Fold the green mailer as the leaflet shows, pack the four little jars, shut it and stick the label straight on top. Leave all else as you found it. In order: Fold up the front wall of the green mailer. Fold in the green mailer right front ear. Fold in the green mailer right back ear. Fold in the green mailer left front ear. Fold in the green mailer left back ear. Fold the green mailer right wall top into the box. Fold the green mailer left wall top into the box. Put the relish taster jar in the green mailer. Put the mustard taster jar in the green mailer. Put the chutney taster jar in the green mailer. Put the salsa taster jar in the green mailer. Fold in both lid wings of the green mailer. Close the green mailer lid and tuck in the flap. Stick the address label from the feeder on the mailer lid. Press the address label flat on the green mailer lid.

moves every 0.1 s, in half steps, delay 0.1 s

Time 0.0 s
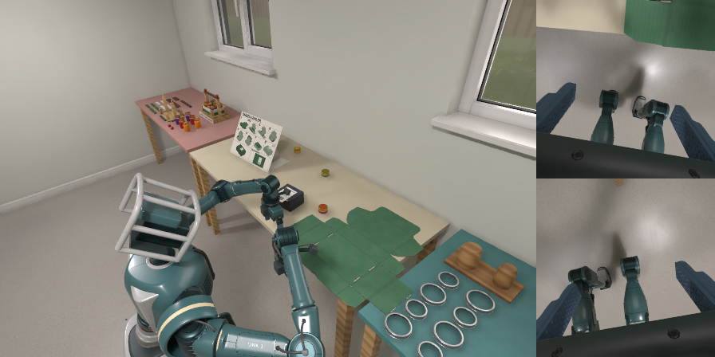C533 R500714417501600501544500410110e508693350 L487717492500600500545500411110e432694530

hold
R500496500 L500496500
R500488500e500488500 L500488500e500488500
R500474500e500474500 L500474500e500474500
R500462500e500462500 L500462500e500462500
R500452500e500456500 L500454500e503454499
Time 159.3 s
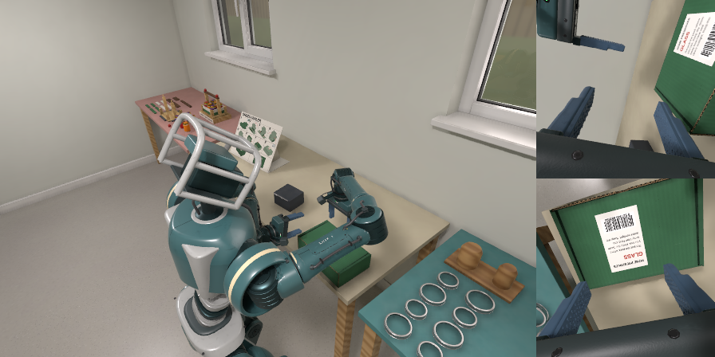C533 R554703478500600500447500584090e554638403 L515702481582518554485598491070e457687525

hold
L500500500
hold
R499502502
hold
hold
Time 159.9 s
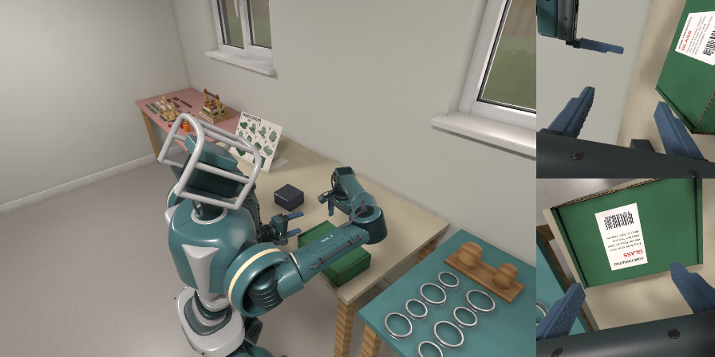C533 R554703478500600500446500584100e554638403 L515702481582517554485598491070e457686525

hold
hold
hold
hold
hold
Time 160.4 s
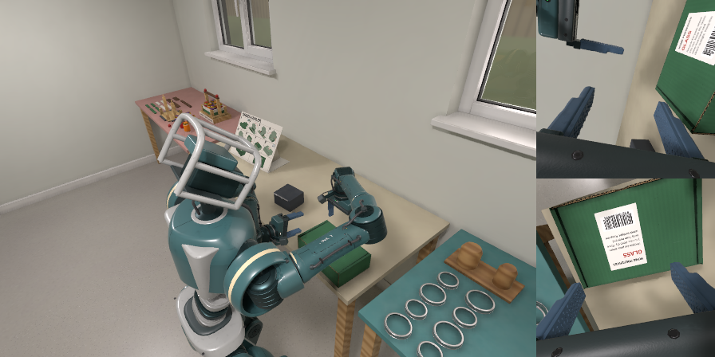C533 R554703478500600500446500584100e554638403 L515702481582517554485598491070e457686525

hold
hold
hold
hold
hold
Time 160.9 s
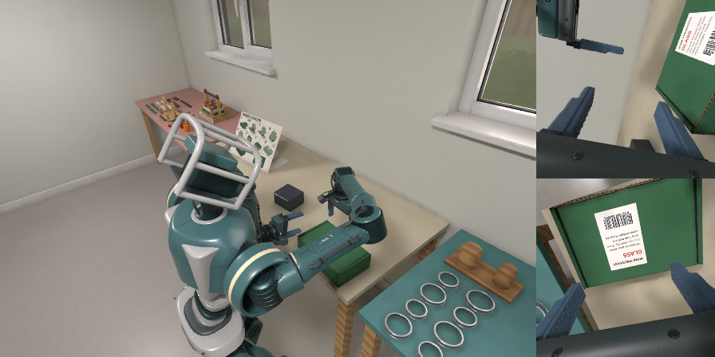C533 R554703478500600500446500584100e554638403 L515702481582517554485598491070e457687525

done
